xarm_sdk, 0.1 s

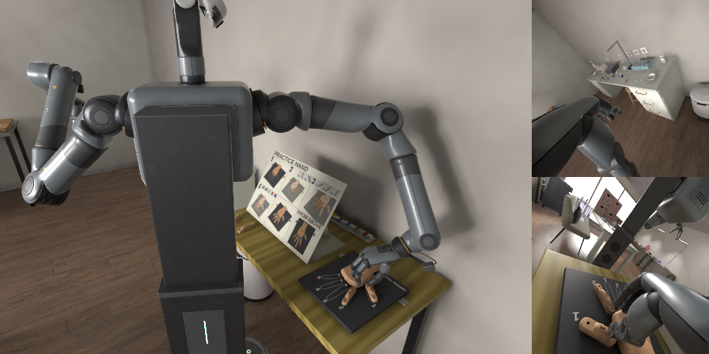R -70 -484 54, 3 23 -97, 18 95 24, 26, tips 17 26 123, 25 68 124, 6 68 124, -13 40 67. L 374 450 440, 0 0 -100, -100 0 0, 96, tips 17 13 122, 29 -106 123, 6 -107 125, -18 -107 121. Base. Camera -716 -105 716, 91 -9 -42, -10 -99 0
right.set_servo_cartesian([-69.8, -483.8, 54.4, 166.3, -0.5, 169.4])
right.set_gripper_position(229)
right.move_thumb(16.6, 25.5, 123.4)
right.move_index(25.5, 68.1, 124.4)
right.move_middle(5.6, 67.7, 124.3)
right.move_ring(-13.1, 40.4, 67.1)
left.set_servo_cartesian([373.7, 450.1, 440.4, 180.0, 0.0, -90.0])
left.set_gripper_position(850)
left.move_thumb(16.9, 12.6, 122.0)
left.move_index(29.1, -106.0, 123.5)
left.move_middle(5.6, -106.9, 124.6)
left.move_ring(-18.0, -107.0, 121.0)
base.move(0.0, 0.0, 0.0)

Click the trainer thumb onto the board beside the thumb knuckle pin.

right.set_servo_cartesian([-70.4, -484.3, 54.9, 166.8, -0.3, 169.6])
right.move_thumb(16.7, 25.5, 123.4)
right.move_index(25.2, 68.2, 124.3)
right.move_middle(5.6, 67.8, 124.2)
right.move_ring(-13.1, 41.1, 66.8)
left.set_servo_cartesian([373.6, 450.1, 440.4, 180.0, 0.0, -90.0])
